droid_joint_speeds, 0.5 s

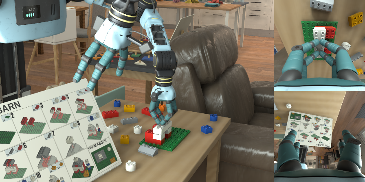R joints 106 24 -116 52 120 -107 108, 531 -235 381, -39 -4 -92, 10 -99 0, 112, tips 19 -66 131, 19 66 131, -19 66 131, -19 -66 131. L joints 65 52 -100 94 70 -62 53, 442 255 85, 0 0 -100, -100 -9 0, 0, tips 19 8 130, 19 -7 130, -19 -7 130, -19 7 130. Torso joints 793. Base. Camera 1071 -958 626, -50 81 -30, 85 52 1

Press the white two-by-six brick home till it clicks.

[-0.02, -0.04, 0.00, -0.08, 0.00, -0.02, -0.03, 0.00, 0.000, 0.000, 0.000, 0.000, 0.000, 0.000, 0.000, 0.000, 0.000, 0.000, 0.000, 0.000, -0.05, -0.07, 0.00, -0.12, 0.00, 0.05, -0.04, 0.97, 0.000, 0.000, 0.000, 0.000, 0.000, 0.000, 0.000, 0.000, 0.000, 0.000, 0.002, 0.001, -0.001, 0.000, 0.000, 0.000]
